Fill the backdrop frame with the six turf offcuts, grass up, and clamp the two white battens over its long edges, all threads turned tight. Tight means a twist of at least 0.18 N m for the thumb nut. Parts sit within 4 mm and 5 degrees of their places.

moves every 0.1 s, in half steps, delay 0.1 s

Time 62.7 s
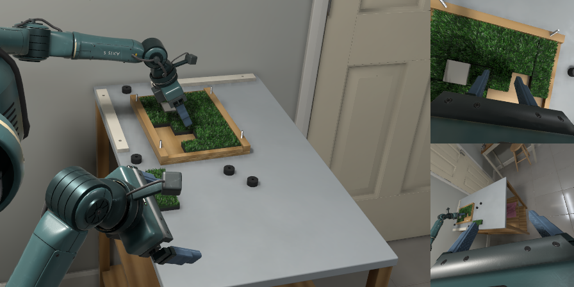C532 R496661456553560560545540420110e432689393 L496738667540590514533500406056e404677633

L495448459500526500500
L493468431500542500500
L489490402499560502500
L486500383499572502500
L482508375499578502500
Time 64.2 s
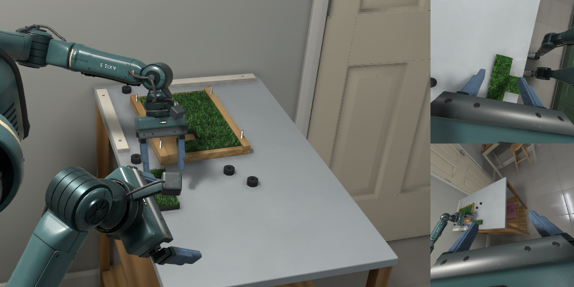C532 R496661456553560560545540420110e432689393 L486733593513591461405500469072e405679632

hold
hold
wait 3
L503510497500498500500
L505522491
L507536485500498500500
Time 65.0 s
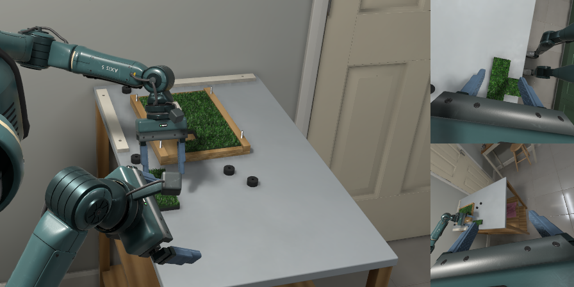C532 R496661456553560560545540420110e432689393 L486735591512591461404500472072e406680631

L509544484500496500500
L507544482
L506536487
L505522491
L502514494
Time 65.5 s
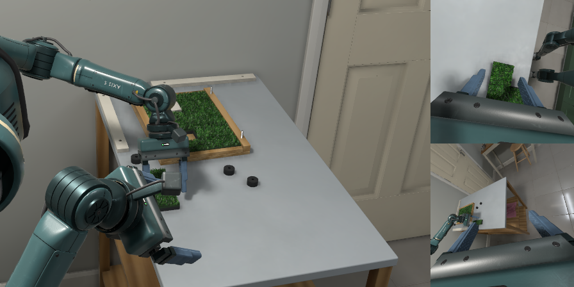C532 R496661456553560560545540420110e432689393 L488745588512591461405500470072e409684628

hold
hold
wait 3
L500500500500500500466
hold
hold
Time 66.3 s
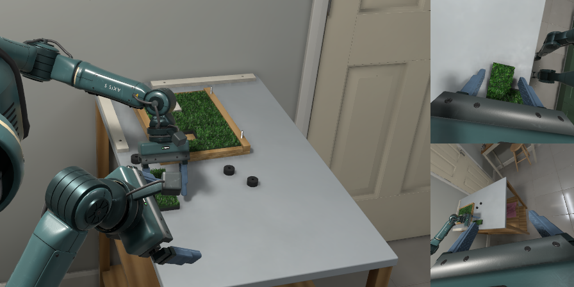C532 R496661456553560560545540420110e432689393 L488746587512591461405500470070e409685627

hold
hold
hold
L500492500
L500476500
